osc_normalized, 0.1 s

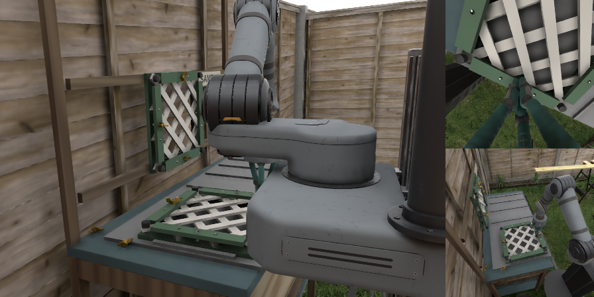R 256 -356 81, 0 0 -100, 93 -36 -1, 2. Base. Camera 28 612 476, 32 -92 -22, -94 -33 -1

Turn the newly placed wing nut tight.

[-0.043, -0.046, 0.000, 0.001, 0.003, 0.112, 1.00, 0.000, 0.000, 0.000]
